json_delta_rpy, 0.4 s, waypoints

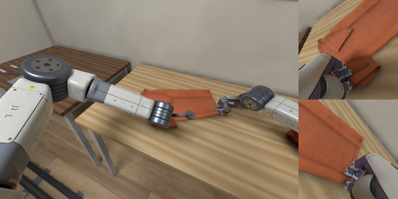R 622 -316 15, 1 0 -100, 100 9 1, 0, tips 15 49 120, 23 59 125, 4 58 125, -12 52 122, -28 55 109. L 516 -9 15, 1 -1 -100, -100 -8 -1, 0, tips 14 -49 120, 23 -58 125, 4 -57 124, -12 -53 122, -28 -55 110. Base. Camera 131 8 510, 75 7 -66, 10 -100 0

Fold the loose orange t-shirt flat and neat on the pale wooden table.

{"right": {"position": {"x": 0.0, "y": 0.0, "z": -2.0}, "rotation": {"roll": -0.1, "pitch": 0.6, "yaw": 0.0}, "thumb": {"thumb_x": 6.2, "thumb_y": 29.5, "thumb_z": -19.6}, "index": {"index_x": -3.5, "index_y": -24.5, "index_z": -11.6}, "middle": {"middle_x": 0.9, "middle_y": -12.4, "middle_z": -5.6}, "ring": {"ring_x": 0.0, "ring_y": 0.6, "ring_z": 0.0}, "little": {"little_x": 0.0, "little_y": -1.0, "little_z": 0.0}}, "left": {"position": {"x": 1.8, "y": 2.2, "z": -2.0}, "rotation": {"roll": 0.7, "pitch": 1.0, "yaw": 0.1}, "thumb": {"thumb_x": 6.7, "thumb_y": -29.7, "thumb_z": -19.9}, "index": {"index_x": -4.0, "index_y": 24.1, "index_z": -11.0}, "middle": {"middle_x": 1.1, "middle_y": 11.3, "middle_z": -5.3}, "ring": {"ring_x": 0.0, "ring_y": 0.7, "ring_z": 0.0}, "little": {"little_x": 0.1, "little_y": 0.2, "little_z": 0.0}}}
